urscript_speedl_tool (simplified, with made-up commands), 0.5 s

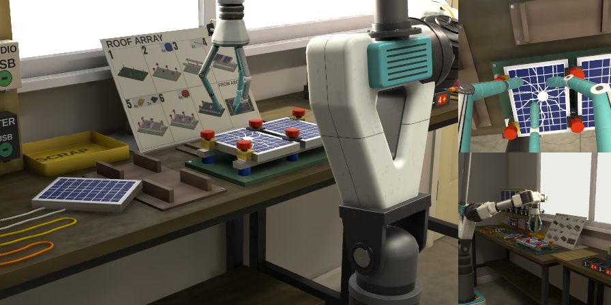R 2 406 1721, 0 100 0, 100 0 9, 42, tips 0 -27 200, 24 14 200, -24 14 200. Base. Camera 525, 0 29 96, 100 0 0

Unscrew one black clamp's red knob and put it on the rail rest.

speedl(in_tool([0.068, 0.059, 0.000, 0.00, -0.01, 1.87]), a=5)
rq_move(194)
set_thumb([0.000, 0.000, 0.000])
set_index([0.000, 0.000, 0.000])
set_middle([0.000, 0.000, 0.000])
set_base([0.000, 0.000, 0.000])
